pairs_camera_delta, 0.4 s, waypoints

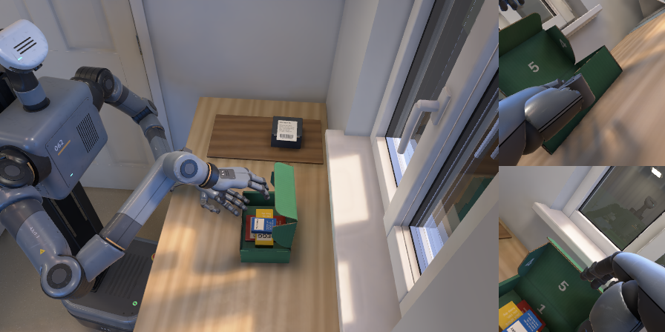R -18 77 1034, 23 62 75, 95 -32 -3, 96, tips 18 -12 122, 29 106 123, 6 107 125, -18 107 121. L -96 155 1299, 35 78 52, -77 -8 64, 43, tips 59 -90 68, 33 -143 96, 6 -158 95, -22 -149 92. Base. Camera 1896, 0 -67 -74

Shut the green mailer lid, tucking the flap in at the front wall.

R: position x=+97 y=-4 z=+27 rotation rx=+0.1 ry=+0.1 rz=-0.4 grip=-1 thumb thumb_x=+0 thumb_y=-1 thumb_z=+0 index index_x=+0 index_y=+0 index_z=+0 middle middle_x=+0 middle_y=-1 middle_z=-1 ring ring_x=+0 ring_y=+0 ring_z=+0 | L: position x=-1 y=+8 z=+11 rotation rx=+0.9 ry=-2.4 rz=+1.8 grip=-15 thumb thumb_x=+0 thumb_y=+0 thumb_z=+0 index index_x=+0 index_y=-1 index_z=-1 middle middle_x=+0 middle_y=+9 middle_z=+11 ring ring_x=+1 ring_y=+7 ring_z=+9 | base forward=+0 left=+0 turn_left=+0.0
